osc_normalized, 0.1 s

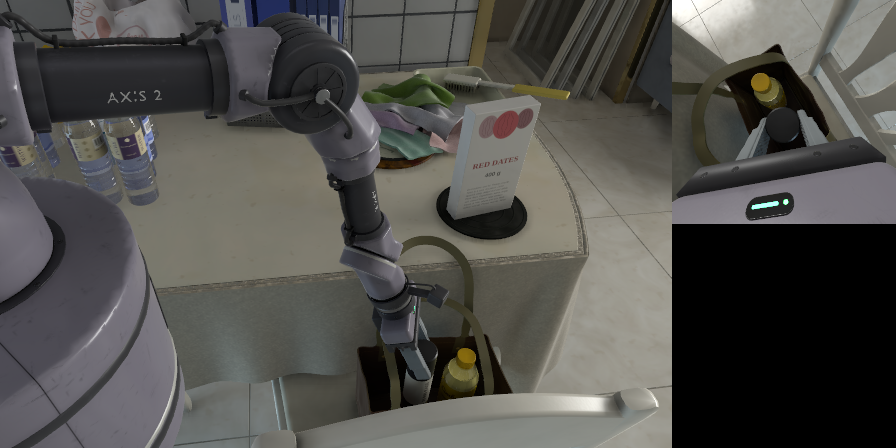R 476 -285 676, 18 -35 -92, -89 -46 0, 47. Camera -29 -483 1450, 59 46 -66, 61 -79 0

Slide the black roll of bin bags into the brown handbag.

[-0.002, -0.001, -0.057, 0.000, 0.000, 0.000, 0.32]
